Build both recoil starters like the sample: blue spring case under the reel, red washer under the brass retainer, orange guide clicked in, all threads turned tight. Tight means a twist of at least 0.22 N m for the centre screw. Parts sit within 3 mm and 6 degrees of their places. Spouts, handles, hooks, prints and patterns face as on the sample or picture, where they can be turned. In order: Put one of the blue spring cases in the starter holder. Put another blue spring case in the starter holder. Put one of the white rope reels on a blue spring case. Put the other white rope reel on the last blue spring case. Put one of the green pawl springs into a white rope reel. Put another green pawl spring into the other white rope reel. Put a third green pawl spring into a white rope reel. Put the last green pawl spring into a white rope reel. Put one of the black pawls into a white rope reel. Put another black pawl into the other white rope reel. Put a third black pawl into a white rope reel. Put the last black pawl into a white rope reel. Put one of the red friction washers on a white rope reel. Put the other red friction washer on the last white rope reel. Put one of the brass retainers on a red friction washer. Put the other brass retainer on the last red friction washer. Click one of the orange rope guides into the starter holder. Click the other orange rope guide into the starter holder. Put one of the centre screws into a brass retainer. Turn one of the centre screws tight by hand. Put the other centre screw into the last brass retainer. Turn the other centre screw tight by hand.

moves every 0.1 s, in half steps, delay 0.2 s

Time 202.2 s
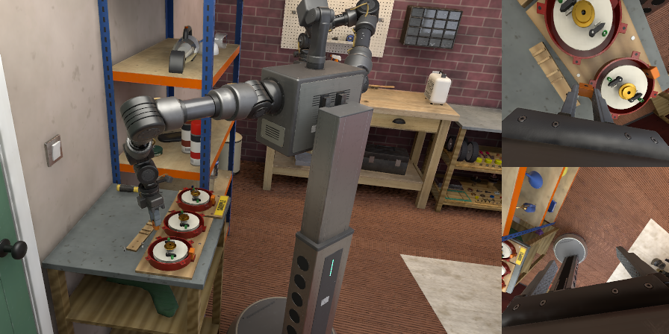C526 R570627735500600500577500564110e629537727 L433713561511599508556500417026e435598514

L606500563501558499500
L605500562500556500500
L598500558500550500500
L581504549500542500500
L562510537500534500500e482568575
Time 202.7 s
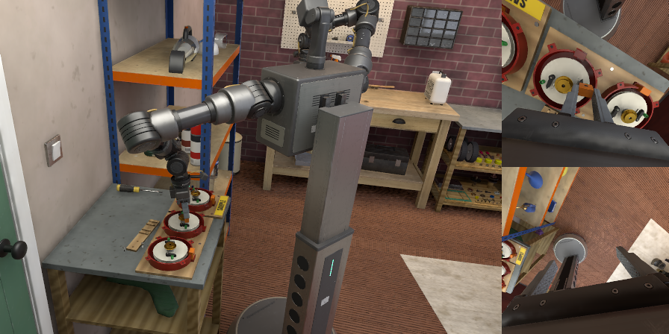C526 R570627735500600500577500564110e629537727 L459713576514599502512500401026e429612523

L541514524500522500500e487548558
L525512514499514499500e492532537
L511508506
hold
hold
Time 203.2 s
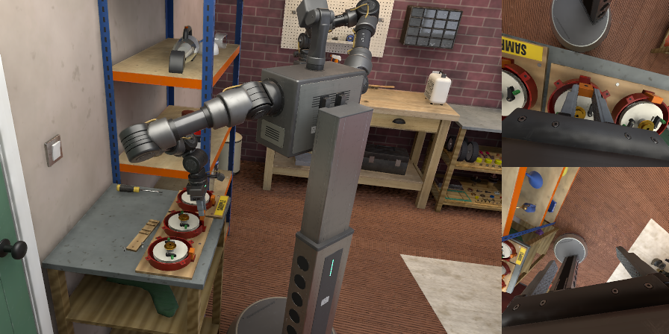C526 R570627735500600500577500564110e630538726 L470715584514599499490500401026e425627538

hold
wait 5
L500502500
L501506501
L501512501500502500500
L500518500
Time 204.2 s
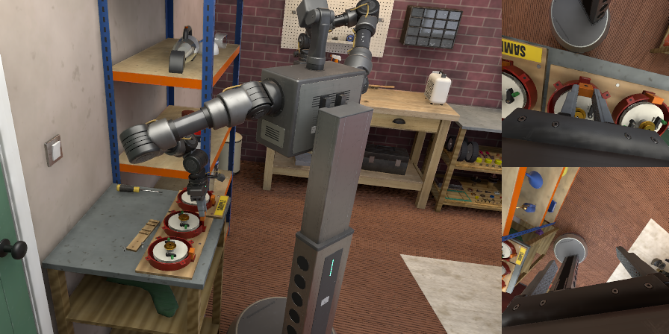C526 R570627735500600500577500564110e630538726 L470716584514599498490500401026e425628539

L501522499
L501522499
L500516500
L500512500
hold
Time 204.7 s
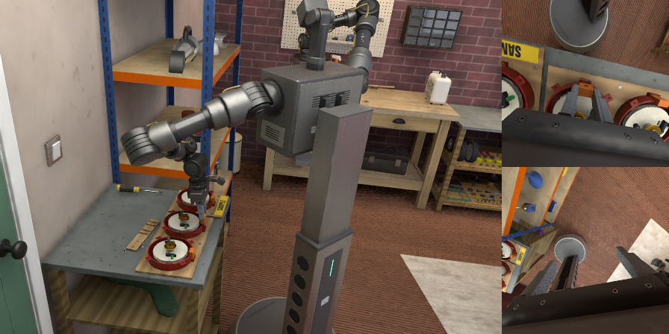C526 R570627735500600500577500564110e630538726 L471720584514599498489500401026e426630539

hold
L500500500
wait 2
L500502500499500499500
L500504500496500496500
L500510500494500492500
